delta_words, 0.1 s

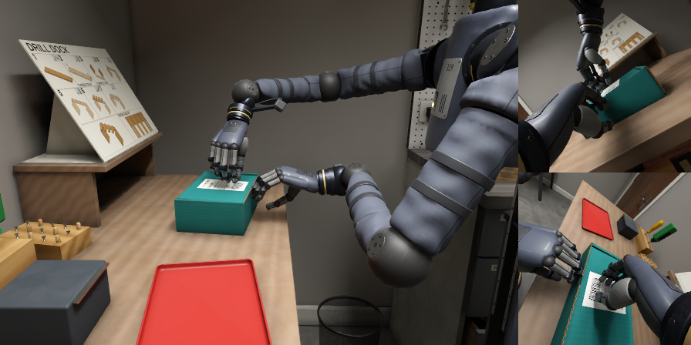R -60 258 895, -1 100 -3, -35 -3 -94, 20, tips 15 29 125, 21 64 125, 4 64 125, -13 64 122, -27 65 109. L 15 313 872, -70 71 8, 70 71 -8, 24, tips 15 -29 124, 21 -65 125, 4 -71 128, -12 -65 122, -27 -67 109. Base. Camera 339, 0 27 96, 100 0 0

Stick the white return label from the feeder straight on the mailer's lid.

R left 22 away 2 open 8t500495500i500504500m500505500r500505500l500506500 L right 0 tipaway 0 close 1t500500500i500500500m500502498r500501500 B500500500
